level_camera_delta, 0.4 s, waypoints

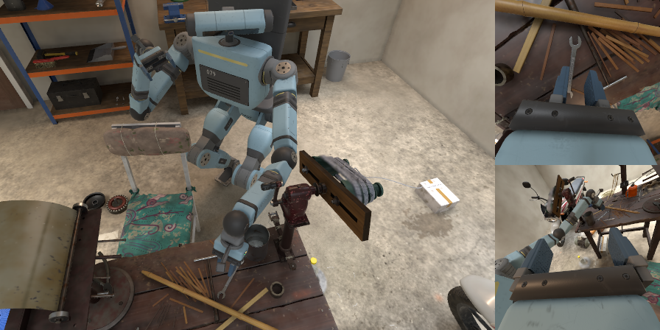R -333 559 1036, 53 7 -84, -82 27 -50, 94. L -61 885 393, -18 92 -35, -89 0 45, 28. Camera 1731, 0 73 69, 100 0 0

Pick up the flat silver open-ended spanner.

R500500500 L514573505515499493500
